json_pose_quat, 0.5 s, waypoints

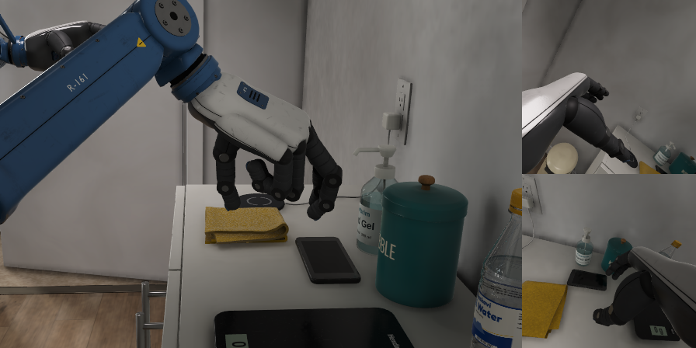R 759 -84 118, 12 27 -96, 96 -27 5, 93, tips 22 9 177, 34 124 178, 9 124 178, -14 56 93, -30 55 84. L 489 420 252, 81 -54 -25, -59 -75 -30, 136, tips 21 15 175, 30 -148 177, 6 -149 178, -18 -150 173, -40 -147 146. Camera 652 -853 386, 11 95 -29, 99 -10 3
{"right": {"position": [0.759, -0.084, 0.118], "rotation": [0.069, -0.785, -0.602, -0.131], "gripper": 0.093, "thumb": [0.022, 0.009, 0.177], "index": [0.034, 0.124, 0.178], "middle": [0.009, 0.124, 0.178], "ring": [-0.014, 0.056, 0.093], "little": [-0.030, 0.055, 0.084]}, "left": {"position": [0.489, 0.420, 0.252], "rotation": [0.083, 0.709, -0.347, 0.609], "gripper": 0.136, "thumb": [0.021, 0.015, 0.175], "index": [0.030, -0.148, 0.177], "middle": [0.006, -0.149, 0.178], "ring": [-0.018, -0.150, 0.173], "little": [-0.040, -0.147, 0.146]}}

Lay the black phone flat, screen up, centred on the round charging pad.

{"right": {"position": [0.824, -0.044, 0.071], "rotation": [0.009, -0.717, -0.697, -0.001], "gripper": 0.095, "thumb": [0.022, 0.008, 0.177], "index": [0.033, 0.124, 0.178], "middle": [0.009, 0.125, 0.178], "ring": [-0.014, 0.056, 0.094], "little": [-0.030, 0.055, 0.085]}, "left": {"rotation": [0.083, 0.708, -0.348, 0.609]}}
